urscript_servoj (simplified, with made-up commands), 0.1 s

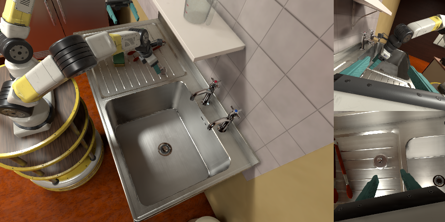R joints 21 40 45 97 122 -44 40, 715 -59 373, 39 7 -92, 19 -98 0, 64. L joints 24 30 2 90 61 89 63, 622 136 553, 10 -96 -27, -98 -14 11, 110. Camera 388 -766 1201, 29 44 -85, 92 -38 12
right: servoj([0.3585, 0.7007, 0.7936, 1.6858, 2.1229, -0.7635, 0.7016])
right: rq_move(108)
left: servoj([0.4112, 0.5207, 0.0426, 1.5704, 1.0566, 1.5568, 1.0936])
left: rq_move(0)

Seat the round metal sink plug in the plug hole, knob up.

right: servoj([0.2810, 0.7648, 0.7631, 1.6078, 2.0913, -0.7814, 0.7298])
left: servoj([0.4111, 0.5210, 0.0429, 1.5695, 1.0558, 1.5587, 1.0940])
